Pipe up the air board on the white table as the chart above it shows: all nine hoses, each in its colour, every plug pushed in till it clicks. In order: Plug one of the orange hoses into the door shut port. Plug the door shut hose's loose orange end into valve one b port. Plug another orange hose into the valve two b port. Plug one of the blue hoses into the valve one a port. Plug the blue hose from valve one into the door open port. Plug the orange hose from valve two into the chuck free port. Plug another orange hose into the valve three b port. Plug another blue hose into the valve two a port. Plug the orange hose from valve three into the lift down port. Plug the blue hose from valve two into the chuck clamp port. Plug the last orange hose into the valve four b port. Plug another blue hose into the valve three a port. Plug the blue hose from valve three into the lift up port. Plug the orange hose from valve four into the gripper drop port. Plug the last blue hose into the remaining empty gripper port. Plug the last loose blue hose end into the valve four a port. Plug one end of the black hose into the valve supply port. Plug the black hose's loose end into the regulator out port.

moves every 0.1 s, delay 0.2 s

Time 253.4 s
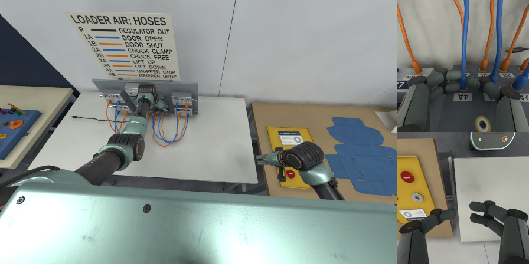C560 R579650299500597525400500503022t500480629i512519630m488519630e609608213 L440671391503597524401500512007t500513630i512491631m488488632e438606298

L500495503t500507500i500491499m500493499
L500495502t500508501i500490500m500492499
L500497497t500506500
L499493495t500502499i500497500m500495500
L498489492500499500500t500500499m500498500
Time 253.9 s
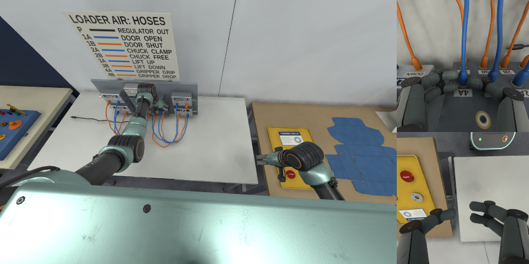C560 R579651298500597524400500503022t500480629i512519630m488519630e609607212 L440670390503597526401500512018t500518630i512483630m488484630e438607296

L495484488500497500500i500501500m500500501
L491481485500494500500m500501500
L480484479500486500500
L469488475500477500500
L460491471500470500500
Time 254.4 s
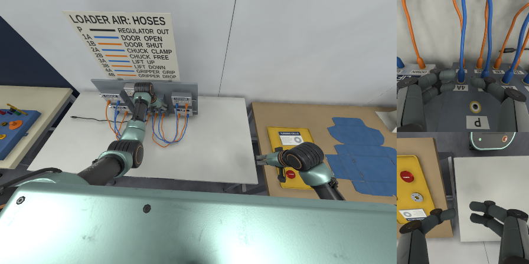C560 R579650298500597524400500503022t500480629i512519630m488519630e609607212 L438664386502596526400500508023t500520629i512481630m488480631e436611291

L457492470500468499500
L455491469500467499500
L454490468500466500500
L453489467500466500500
L454489468500467499500
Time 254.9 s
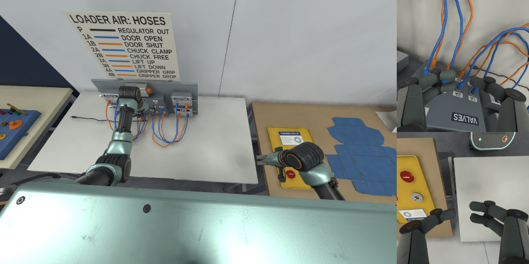C560 R579650298500597524400500503022t500480629i512519630m488519630e609607212 L419659372490596525409501459022t500520629i512481631m488481630e424617280

L454489468500467499500
L456492470499467500500
L456496471499466500500
L456500473500466500500
L456504474500467501500
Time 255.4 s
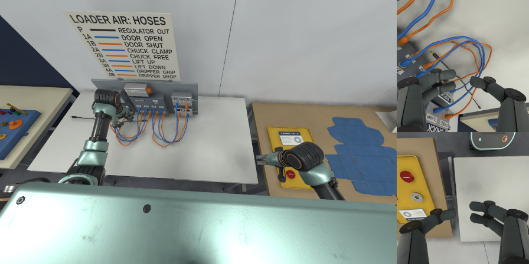C560 R579650298500597524400500503022t500480629i512519630m488519630e609607212 L395654356478596515448501415022t500520629i512481631m488481630e405614270

L457507475499468501500
L460507478499473500500
L467506481499479500500
L476504486500487500500
L486501490500494500500
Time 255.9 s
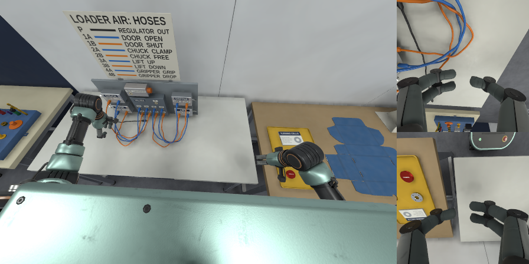C560 R579650298500597524400500503022t500480629i512519630m488519630e609607212 L372657343474596500502500400022t500520629i512481631m488481630e391606264

L494498495500498501500
hold
L500499499
hold
hold
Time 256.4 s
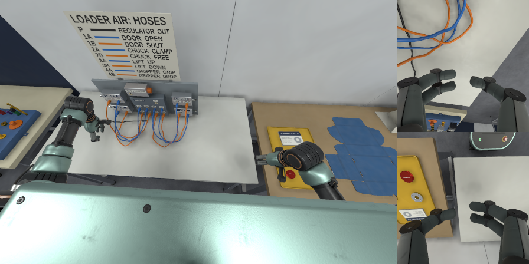C560 R579650298500597524400500503022t500480629i512519630m488519630e609607212 L365658339473596496515500401022t500520629i512481631m488481630e387603262

B500505499
B501512497
B501521494
B502530491
B502538489
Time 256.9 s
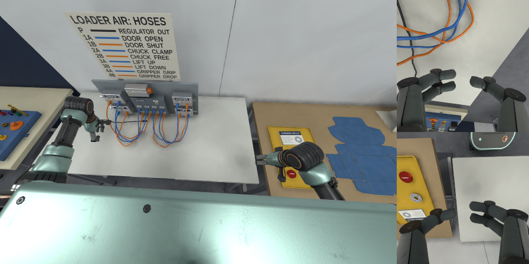C560 R579651299500597524400499503022t500480629i512519630m488519630e609607212 L364657339473596496515500401022t500520629i512481631m488481630e386603262

B503545487
B503551485
B504558483
B504562482
B504567481
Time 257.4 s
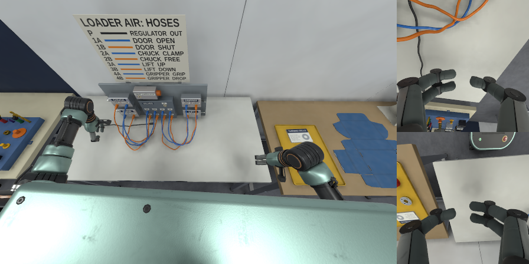C560 R579650299500597524400499503022t500480629i512519630m488519630e612607213 L365658339473596496515500401022t500520629i512481631m488481630e389603261

B505571480
B505572479
B505574479
B505575479
B505573479
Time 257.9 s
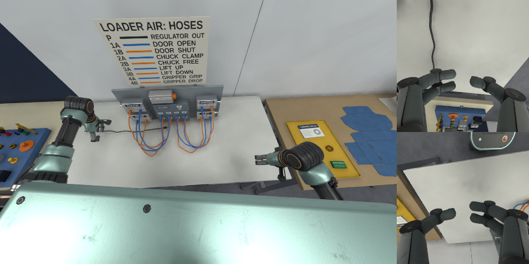C560 R579650299500597524400500503022t500480629i512519630m488519630e613607213 L365658339473596496515500401022t500520629i512481631m488481630e391603261

B505571479
B505566481
B505564482
B504558483
B503552485
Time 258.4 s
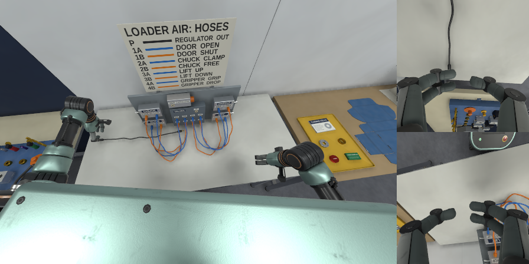C560 R579650299501597524400500503022t500480629i512519630m488519630e613608212 L365658339473596496515500401022t500520629i512481631m488481630e390603261

B503545487
B502537489
B501529491
B501521494
B501512497
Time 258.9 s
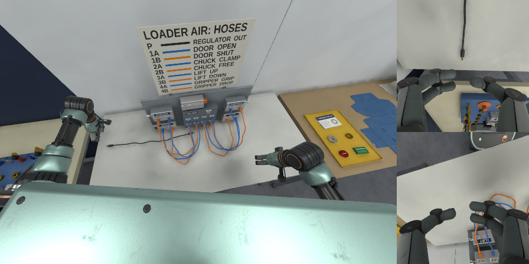C560 R580650298501597524400500503022t500480629i512519630m488519630e612607212 L366658339473596496515500401022t500520629i512481631m488481630e389603261

hold
hold
hold
hold
hold
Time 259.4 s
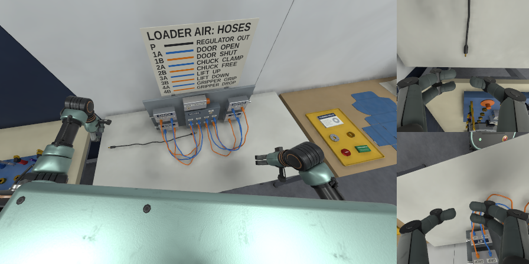C560 R579650298500597524400500503022t500480629i512519630m488519630e609607212 L365658339473596496515500401022t500520629i512481631m488481630e387603262

hold
L499505499
L499512498
L499523496500500499500
L498533495500500498500
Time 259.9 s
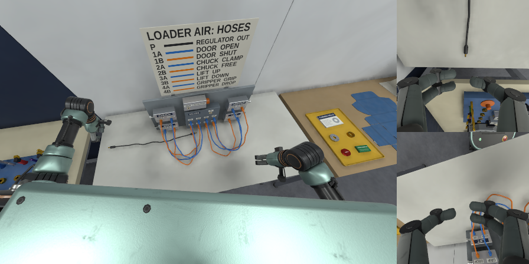C560 R579650298500597524400500503022t500480629i512519630m488519630e609607212 L365659339473596496515500401022t500520629i512481631m488481630e387604262

L497537495
L496534496501500499500
L498525498
L500514499
L501505499
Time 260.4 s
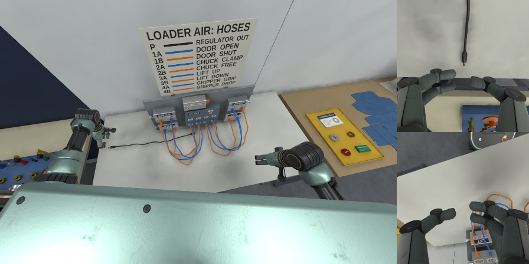C560 R579650298500597524400500503022t500480629i512519630m488519630e609607212 L363676337475597496515500401022t500520629i512481631m488481630e392608262

hold
hold
L500499499
L500500499
L501505499
L503512498500500499500
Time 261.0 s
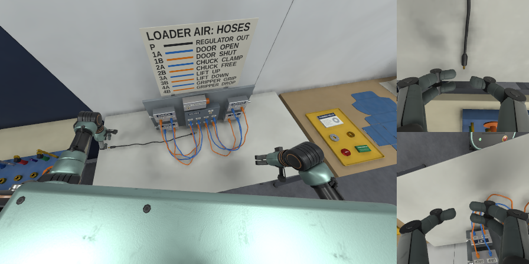C560 R579650298500597524400500503022t500480629i512519630m488519630e609607212 L363679337475597496515500401022t500520629i512481631m488481630e393609263

L504521497
L504526497500499500500
L503526498
L501521499
L500514499
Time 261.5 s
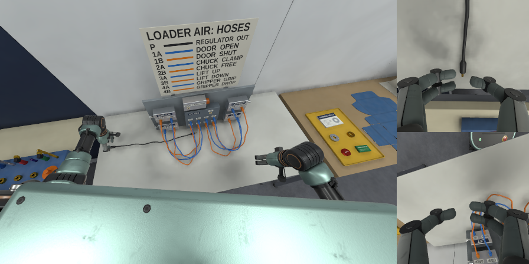C560 R579650298500597524400500503022t500480629i512519630m488519630e609607212 L364687337476597496516500401022t500520629i512481631m488481630e396611264

L500508499
L501503497
L501501494
L501501493
L501503493
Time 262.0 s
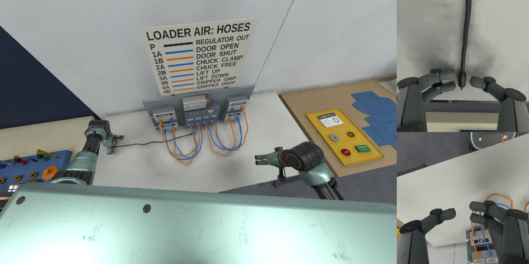C560 R579650298500597524400500503022t500480629i512519630m488519630e609607212 L365694336476597496516500401022t500520629i512481631m488481630e400612266

L501504496
L501503498
hold
hold
L502501499t500495500i500504501m500505500
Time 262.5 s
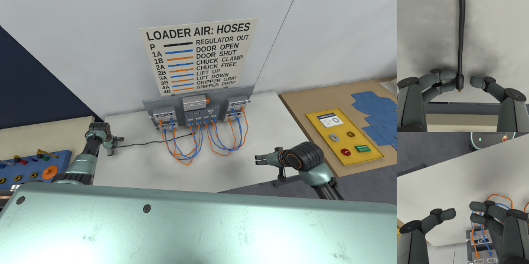C560 R579650299500597524400500503022t500480629i512519630m488519630e609607212 L365696335476597496516500401022t500520629i512481630m488481630e399613264

L504501499
Li500504501
Lt500497500i500504501m500505500
Lt500497500i500504501m500505500
Lm500505500
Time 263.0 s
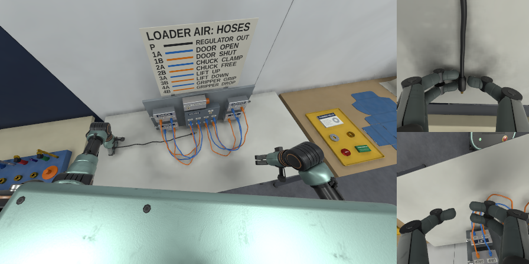C560 R579650299500597524400500503022t500480629i512519630m488519630e609607212 L366696335476597496516500401013t500516629i512486629m488485630e400613264

Lt500502500i500504501m500499500
Li500504501m500499500
Li500504501
Li500504501
Li500504501
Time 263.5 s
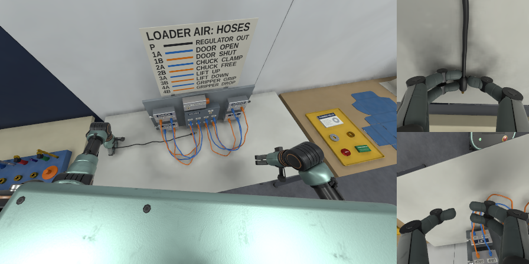C560 R579650299500597524400500503022t500480629i512519630m488519630e609607212 L366696335476597496516500401011t500516630i512491630m488487631e400613264

Lt500498500i500499501
Lt500491496i500504498m500506497
Lt500484491i500510494m500512494
Lt500480487i500514491m500516491
L500500498i500515491
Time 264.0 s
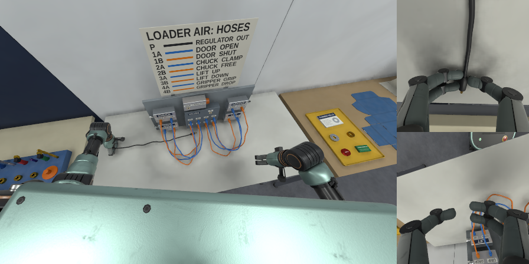C560 R579650299500597524400500503022t500480629i512519630m488519630e609607212 L366696335476597496516500401008t500515629i512492630m488488630e400613264

L499496497m500516491
L498489496
L496476495t500483488
L493464494t500486491i500511494m500513493
L490453496500501500500t500485491i500512493
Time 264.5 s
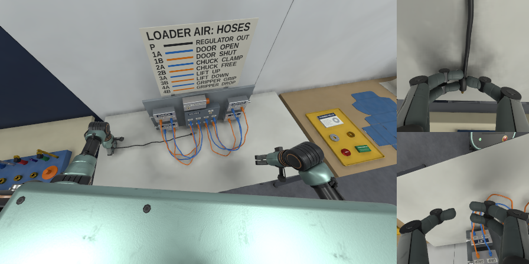C560 R579650298500597524400500503022t500480629i512519630m488519630e609607212 L365693334476597496516500401006t500513629i512493630m488488631e399613263

L489447498t500484489i500513492m500515492
L488445501t500482487i500515490m500516490
L487444502t500481487i500516490m500517490
L487445502500501500500
L487444501
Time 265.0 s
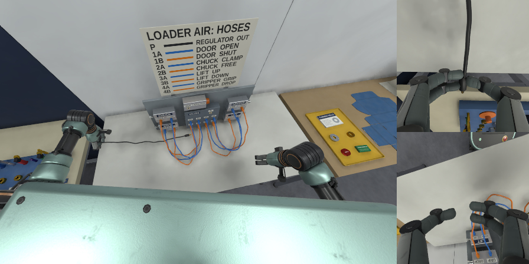C560 R579650299500597524400500503022t500480629i512519630m488519630e609607212 L360668333476597497515500401006t500513629i512493630m488488631e386604257

L487444501499501500500t500484489i500514492m500515492
L488444501t500486491i500512493m500513493
L488445501500501499500
L487444501
L487444501500501500500
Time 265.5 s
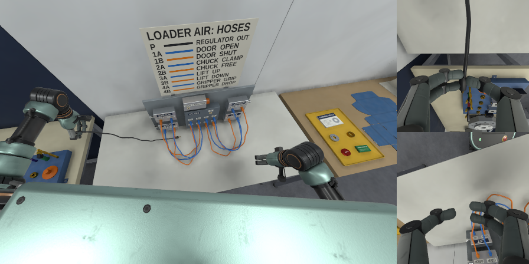C560 R579650299500597524400500503022t500480629i512519630m488519630e609607212 L354640334475597496513500401005t500513630i512493631m488488631e373587257

L489449501
L491455501
L492463501
L494474500
L497484499
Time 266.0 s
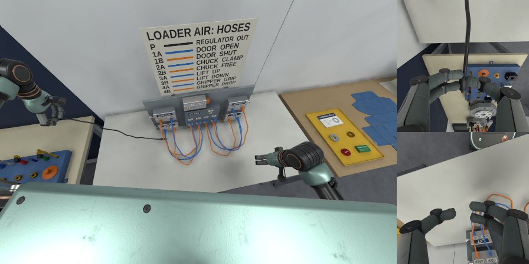C560 R579650299500597524400500503022t500480629i512519630m488519630e609607212 L347614336476597497512500401005t500513630i512493631m488488631e366571259

L499492498
hold
hold
hold
hold
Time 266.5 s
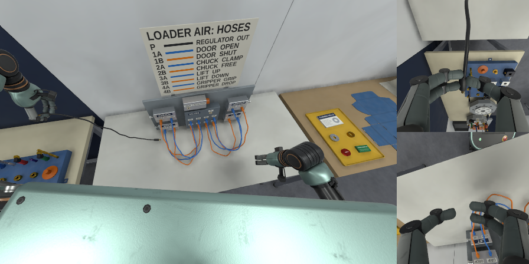C560 R579650298500597524400500503022t500480629i512519630m488519630e609607212 L346609336476597497512500401005t500513630i512493631m488488631e366569260

hold
L502499499
hold
hold
L501498498
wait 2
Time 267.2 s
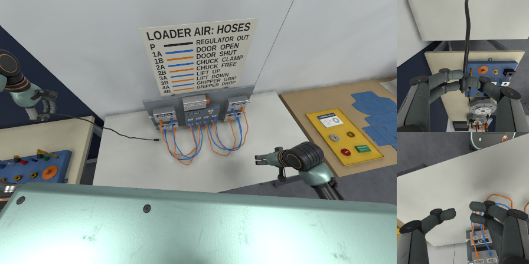C560 R579650298500597524400500503022t500480629i512519630m488519630e609607212 L346609336476597497512500401005t500513630i512493631m488488631e366570260

B499495502
B498486505
B497475509
B496465512
B495457515
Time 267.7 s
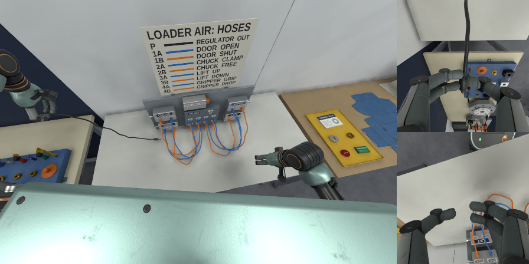C560 R580650298501597524400500503022t500480629i512519630m488519630e610607211 L347610336476597497512500401005t500513630i512493631m488488631e367569260

B494448518
B494441521
B493437523
B493432525
B493429526
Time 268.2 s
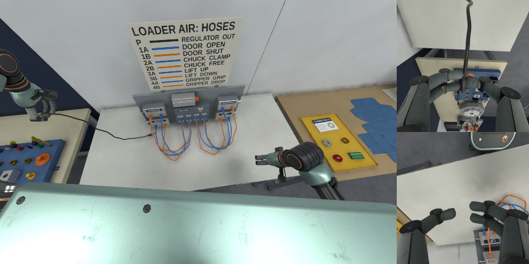C560 R580650299500597524400500503022t500480629i512519630m488519630e607607212 L347609336476597497512500401005t500513630i512493631m488488631e363569262

B493429526
B492429525
B492432524
B493436523
B494441522
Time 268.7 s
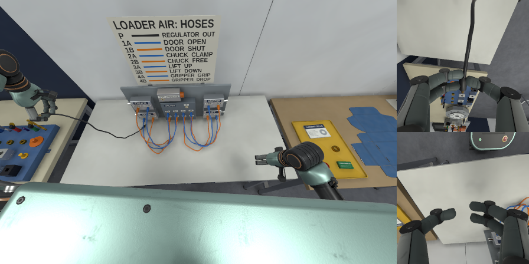C560 R579650299500597524400500503022t500480629i512519630m488519630e605607212 L346609336475597497512500401005t500513630i512493631m488488631e362569262

B495448519
B495456516
B496465513
B497474509
B498485505
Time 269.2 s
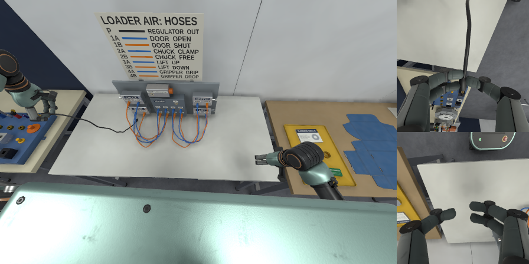C560 R579651299500597524400499503022t500480629i512519630m488519630e606608212 L346608336475597497512500401005t500513630i512493631m488488631e363569261

hold
hold
hold
hold
hold
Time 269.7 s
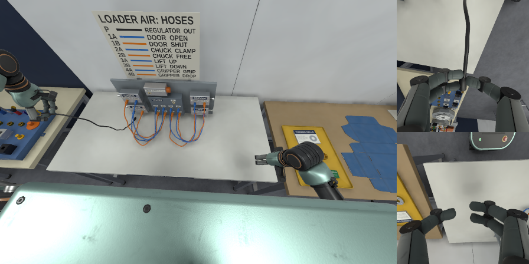C560 R579650299500597524400500503022t500480629i512519630m488519630e609607212 L346609336475597497512500401005t500513630i512493631m488488631e366570260

hold
hold
hold
hold
L499495501500503500500
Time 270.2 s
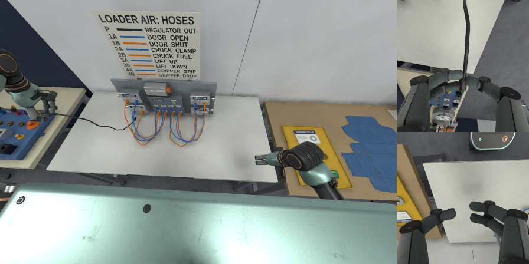C560 R579650298500597524400500503022t500480629i512519630m488519630e609607212 L346609336475597497512500401005t500513630i512493631m488488631e366569260

L499490503500508500500
L499485505499516500500
L499483507499524500500
L499483509499530499500
L497483510499533498500
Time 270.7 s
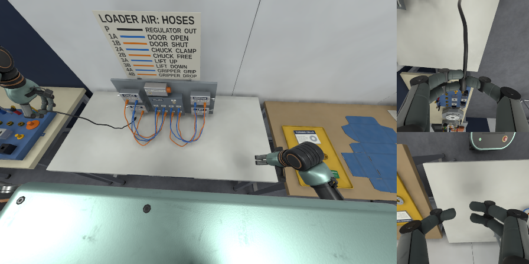C560 R579650298500597524400500503022t500480629i512519630m488519630e609607212 L346605338475597500496499400005t500513630i512493631m488488631e366569261

L496482511499535498500
L496483511500535497500
L496483510500535497500
L496482508500536498500
L497483506500536499500
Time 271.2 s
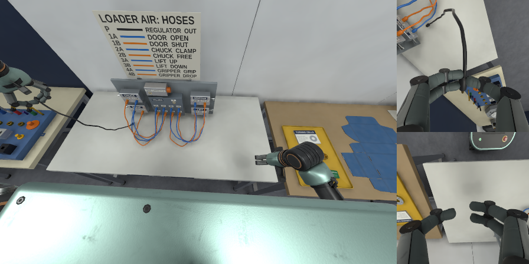C560 R579650298500597524400500503022t500480629i512519630m488519630e609607212 L344597344483598512440499420005t500513630i512493631m488488631e366567263

L498483503500535499500
L499484501501535500500t500484489i500514491m500515491
L499485499503534501500t500485490i500513492m500514492
L499487496503530501500t500483488i500514491m500516491
L499488495503525501500t500485491i500512493m500513493
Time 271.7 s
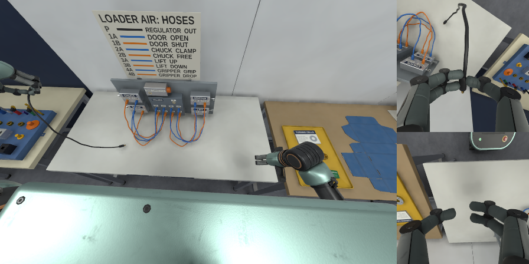C560 R579650298500597524400500503022t500480629i512519630m488519630e609607212 L342588347495598520404501471005t500513630i512493631m488488631e367566267

L500489497503517501500
L501491499502510501500
L501494500501505500500t500485490
hold
hold
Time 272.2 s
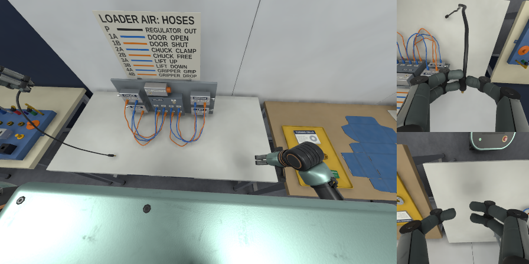C560 R579650299500597524400500503022t500480629i512519630m488519630e609607212 L342584347501597525400500505005t500513630i512493631m488488632e366562265

hold
hold
hold
hold
L501498498
